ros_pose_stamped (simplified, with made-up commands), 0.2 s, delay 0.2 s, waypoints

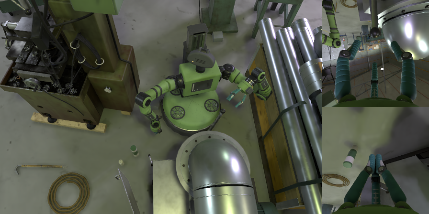R 277 -396 338, 7 -2 -100, 4 100 -1, 3. L 395 85 897, 42 -79 -46, 76 58 -30, 74. Camera 1004 -455 2234, -45 7 -89, 21 98 -3
right_pose: {position: {x: 0.2766, y: -0.3965, z: 0.3375}, orientation: {x: 0.017, y: 0.999, z: -0.007, w: 0.035}}
right_gripper: {position: 0.0031}
left_pose: {position: {x: 0.3945, y: 0.0850, z: 0.8969}, orientation: {x: 0.307, y: 0.796, z: -0.342, w: 0.394}}
left_gripper: {position: 0.0740}

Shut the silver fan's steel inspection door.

right_pose: {position: {x: 0.2766, y: -0.3965, z: 0.3115}, orientation: {x: 0.017, y: 0.999, z: -0.006, w: 0.033}}
right_gripper: {position: 0.0066}
left_pose: {position: {x: 0.3945, y: 0.0849, z: 0.8709}, orientation: {x: 0.307, y: 0.796, z: -0.342, w: 0.394}}
